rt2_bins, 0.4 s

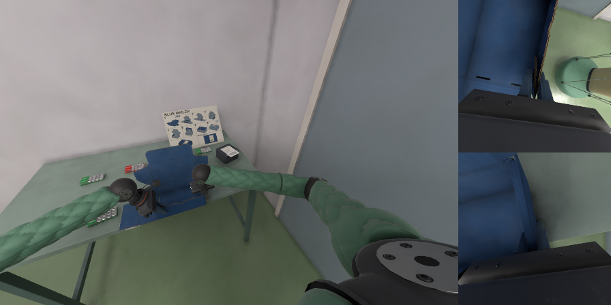R 700 -107 870, 33 0 -95, 1 -100 0, 10. L 639 86 904, 1 -48 -88, -100 -2 0, 11. Base. Camera 144 -32 1527, 75 -31 -58, -38 -93 0

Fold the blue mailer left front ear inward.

0 128 128 128 128 128 128 239 140 152 154 128 118 119 108 128 128 128
